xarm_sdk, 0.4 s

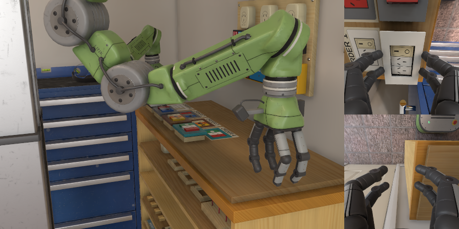R 367 -394 98, 0 0 -100, -3 100 0, 50, tips 18 -33 146, 18 33 147, -18 34 146, -18 -34 147. L 370 504 61, 7 4 -100, -100 1 -7, 69, tips 18 43 147, 18 -42 146, -18 -42 147, -18 43 146. Base. Camera -21 -991 391, 28 93 -25, 95 -30 -2
right.set_servo_cartesian([366.6, -394.3, 97.8, -179.9, -0.1, -178.1])
right.set_gripper_position(338)
right.move_thumb(18.4, -32.7, 146.2)
right.move_index(18.4, 33.4, 146.7)
right.move_middle(-18.4, 33.6, 146.4)
right.move_ring(-18.4, -33.6, 146.7)
left.set_servo_cartesian([370.1, 503.7, 61.3, -175.9, 2.5, -90.3])
left.set_gripper_position(466)
left.move_thumb(18.4, 43.1, 146.5)
left.move_index(18.4, -42.0, 146.5)
left.move_middle(-18.4, -41.9, 146.6)
left.move_ring(-18.4, 43.2, 146.3)
base.move(0.0, 0.0, 0.0)

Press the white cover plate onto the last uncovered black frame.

right.set_servo_cartesian([366.7, -394.4, 97.7, -179.9, -0.1, -178.1])
right.set_gripper_position(340)
right.move_thumb(18.3, -33.0, 146.8)
right.move_index(18.4, 33.1, 146.6)
right.move_middle(-18.4, 33.9, 146.4)
right.move_ring(-18.4, -33.5, 146.6)
left.set_servo_cartesian([373.1, 506.3, 56.9, -175.9, 2.5, -90.3])
left.set_gripper_position(368)
left.move_thumb(18.4, 34.5, 145.7)
left.move_index(18.4, -28.2, 144.7)
left.move_middle(-18.4, -29.1, 145.3)
left.move_ring(-18.4, 29.0, 144.6)
